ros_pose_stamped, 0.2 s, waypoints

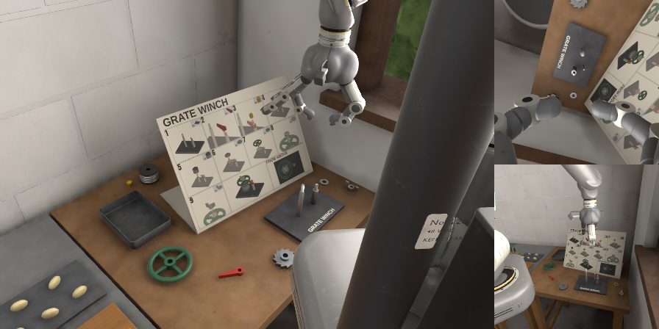R 488 56 290, 0 0 -100, 50 87 0, 34, tips 0 -30 158, 30 122 159, 0 28 160, -30 122 159. Base. Camera -249 293 726, 80 -8 -60, -8 -100 2
pose: {position: {x: 0.4882, y: 0.0558, z: 0.2905}, orientation: {x: 0.258, y: 0.966, z: -0.001, w: 0.001}}
gripper: {position: 0.0340}
thumb: {thumb_x: 0.0000, thumb_y: -0.0297, thumb_z: 0.1581}
index: {index_x: 0.0303, index_y: 0.1222, index_z: 0.1592}
middle: {middle_x: 0.0000, middle_y: 0.0277, middle_z: 0.1603}
ring: {ring_x: -0.0303, ring_y: 0.1222, ring_z: 0.1592}
base: {forward: 0.0000, left: 0.0000, turn_left: 0.000}

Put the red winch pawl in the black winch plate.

pose: {position: {x: 0.4647, y: 0.0809, z: 0.2564}, orientation: {x: 0.333, y: 0.943, z: -0.001, w: 0.001}}
gripper: {position: 0.0344}
thumb: {thumb_x: 0.0000, thumb_y: -0.0299, thumb_z: 0.1582}
index: {index_x: 0.0303, index_y: 0.1255, index_z: 0.1560}
middle: {middle_x: 0.0000, middle_y: 0.0279, middle_z: 0.1605}
ring: {ring_x: -0.0303, ring_y: 0.1255, ring_z: 0.1560}
